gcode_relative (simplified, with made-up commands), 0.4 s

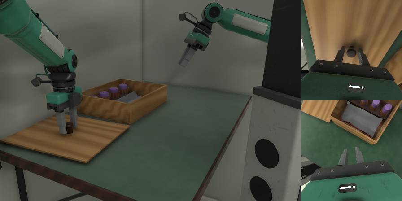R 378 -2 198, 13 49 -86, 97 -24 1, 24. L 325 448 32, -1 -1 -100, 68 -73 0, 43. Base. Camera -481 544 371, 86 -41 -31, -43 -90 1

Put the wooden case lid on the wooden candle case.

T2 G91 G1 X0.3 Y-0.6 Z-3.7
